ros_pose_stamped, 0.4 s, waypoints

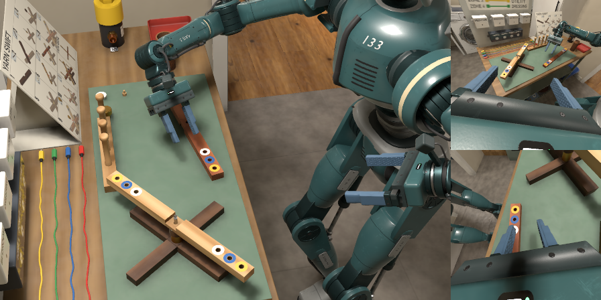R 486 -134 101, -16 66 -74, 97 22 -1, 46. L 297 346 330, 64 -66 -39, -75 -66 -11, 110. Base. Camera 846 1062 1221, -26 -68 -69, -93 37 0
right_pose: {position: {x: 0.4862, y: -0.1341, z: 0.1008}, orientation: {x: -0.583, y: -0.727, z: -0.222, w: 0.287}}
right_gripper: {position: 0.0456}
left_pose: {position: {x: 0.2973, y: 0.3458, z: 0.3301}, orientation: {x: 0.745, y: -0.372, z: 0.522, w: 0.184}}
left_gripper: {position: 0.1100}
base: {forward: 0.0000, left: 0.0000, turn_left: 0.000}

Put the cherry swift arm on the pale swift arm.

right_pose: {position: {x: 0.4452, y: -0.2908, z: 0.0628}, orientation: {x: -0.665, y: -0.682, z: -0.214, w: 0.217}}
left_pose: {position: {x: 0.2973, y: 0.3457, z: 0.3301}, orientation: {x: 0.745, y: -0.372, z: 0.522, w: 0.183}}
base: {forward: 0.0001, left: 0.0000, turn_left: 0.000}
